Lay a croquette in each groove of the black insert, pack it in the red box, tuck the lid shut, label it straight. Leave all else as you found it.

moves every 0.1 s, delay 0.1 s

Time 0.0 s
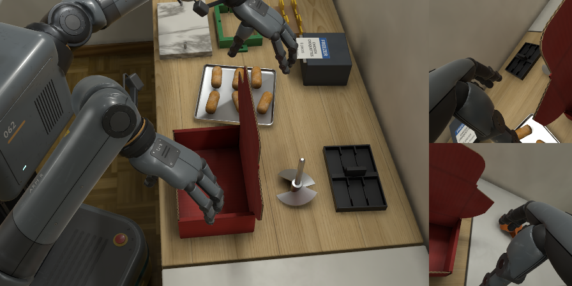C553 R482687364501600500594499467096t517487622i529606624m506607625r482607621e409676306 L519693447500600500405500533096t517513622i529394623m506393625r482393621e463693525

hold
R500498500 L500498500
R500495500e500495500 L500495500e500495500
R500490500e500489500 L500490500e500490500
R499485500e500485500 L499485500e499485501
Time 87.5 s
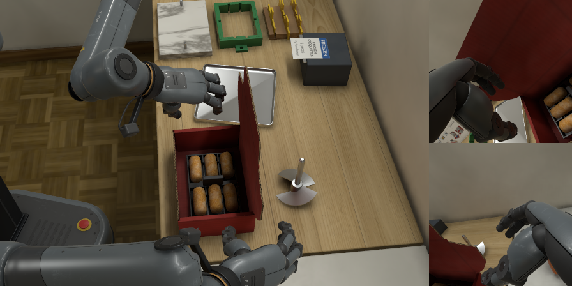C553 R512691346501558582600500499060t517508624i527584625m506585625r484584621e402677330 L486694415511592538402517486052t517484624i527416625m506415625r484414621e451647484

R503506506t500511500i499488500m500488500r501488500 L508474497506500501500i499512500m500512500r501512500e496468487
R503505507t500510500i499488500m500488500r501488500 L508473496506500500500t500499500i499512500m500512500r501512500e495470487
R503503507t500509500i500495500m500493500r500495500 L508472496506499500500t500499500i500505500m500505500r501511500e493470486
R502504506t500508500i500495500m500495500r500495500 L508473496506499500500t500499500i500505500m500505500r501506500e492472486
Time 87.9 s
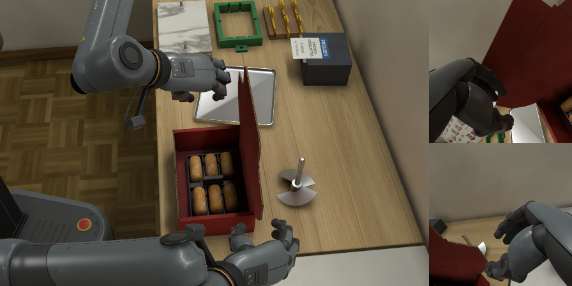C553 R514693349501558582600500499037t517519624i526571625m506572625r485572621e403678331 L489684414510588546402517487032t517477624i526429625m506428625r485426621e450637480

R502504506t500502499i500497499 L510474496506500500500i500502500m500501500r500504500e491474485
R503504506t501514496i499488497m500494498 L512476495506500501500t501490498i499507499m500503499e490476483
R503505507t499500500i500499500m500499500 L515478494507499501500t500498500i500502500m500501500e489480478
R503504506t501513497i500495499m500497499 L517480493506499500500t501490497i500506498m500504499e488483478
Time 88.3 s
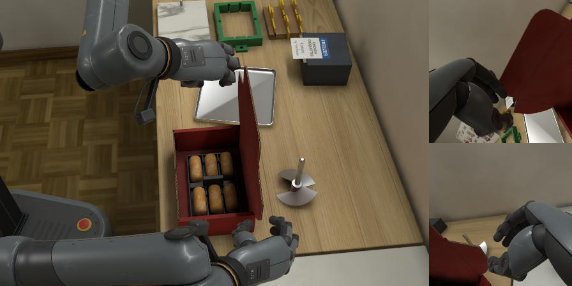C553 R515695352501558582600500499019t518530622i525563623m506567624r485569621e404679333 L496671412508583556402518487021t517471623i525434624m506431624r486432621e444624470

R503504505t499495502i500505502m500501501 L518486493501501499500t500504501i500498501m500501501e491487487
R503504505t500497501 L518491495494502498500i500497500e497493499
R502503506 L518496496489503497500e501498510
R501502505 L518500497487504497500
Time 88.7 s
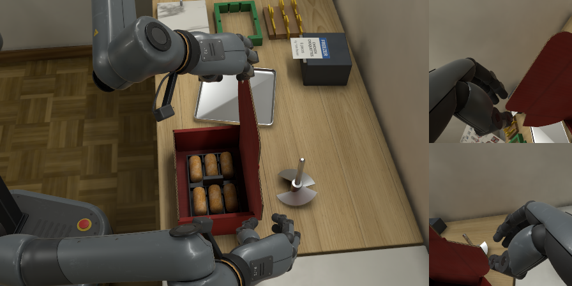C553 R516697353501557582600500499024t517527623i525567625m506567624r485569621e404680334 L503667409510584553403519488024t517473623i525433625m506432625r486432621e442620467

R501502503 L517504497487504498500
R501502502 L515505496489503498500
R501502502 L511505497492502498500
R501501502 L508504498494502498500
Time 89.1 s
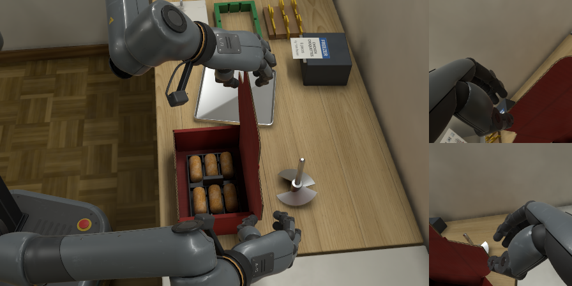C553 R516698355501558582600500499025t517526623i525568625m506568625r485569621e405680334 L510669407515592537403520490026t517474624i525432624m506432625r486432621e444622472

L504502500
R500500501
L500500500
hold
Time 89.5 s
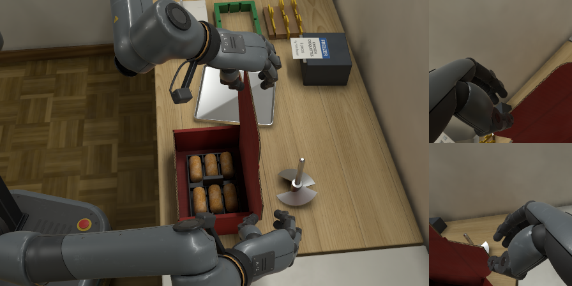C553 R517698356501558582600500499025t517526623i525568625m506568625r485569621e405681335 L512670407517593533403521490026t517474624i525432624m506432625r486432621e445623474

L500502499
L502512500
L504523501t500497500i500501501m500504500r500504500
L503525501499500501500t500494500i500504501m500506500r501506500
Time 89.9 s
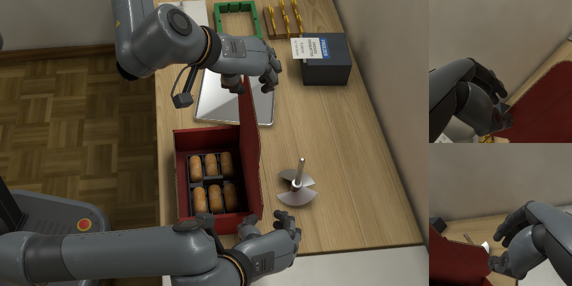C553 R517698355501558582600500499025t517526623i525568625m506568625r485569621e405681335 L512673407517593533403521490026t517474624i525432624m506432625r486432621e445624474

L501520500i500504500m500506499
L500512500500500498500t500495500i499507500m500506500r501506500
L498507500501500496500t500495500i499507500m500506500r501506500e500500499
L498502500500500497500t500495500m500505500r501506500e499497499
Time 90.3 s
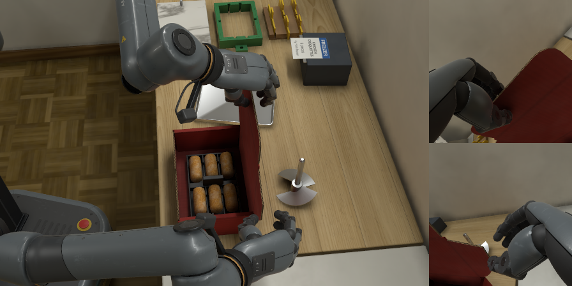C553 R517698355501558582600500499025t517526623i525568625m506568625r485569621e405681335 L513681407518593533403522490014t517468624i525437625m506439625r486439621e447628474

L500500500t500495500i499507500m500506500r501506500
Lt500495500i499507500m500506500r501506499
Lt500499500i499507500m500506500r500503499
Lt500493498i500504498m500501499r500503499
